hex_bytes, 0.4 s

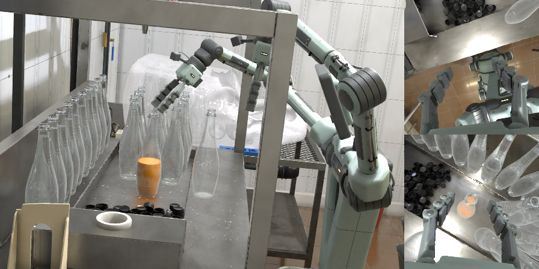R -98 406 1931, -61 77 -20, -31 0 95, 70. L 159 304 1586, -13 99 5, 13 -3 99, 82. Camera 1494, 2 25 97, 100 -9 0

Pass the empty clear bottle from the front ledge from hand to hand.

7B86C344B89A80A7486668A17EF98B70FA9B9CA4B1
